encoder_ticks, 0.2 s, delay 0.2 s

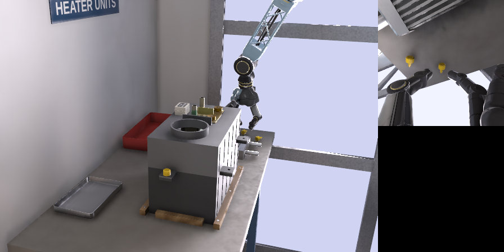R joints 53 71 0 78 -22 29 17, 494 -652 56, -10 -17 -98, 63 -77 7, 35, tips 0 -33 176, 30 123 158, 0 26 178, -30 124 158. Torso joints 656. Base. Camera 992 924 651, -15 -92 -35, -99 15 2
2646,2854,2047,2935,1799,2376,2246,35,0,-33,176,30,123,158,0,26,178,-30,124,158,656,0,0,2048

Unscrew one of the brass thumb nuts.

2593,2743,2024,3077,1853,2364,2346,31,0,-28,176,30,125,156,0,26,178,-30,124,157,656,0,0,2048
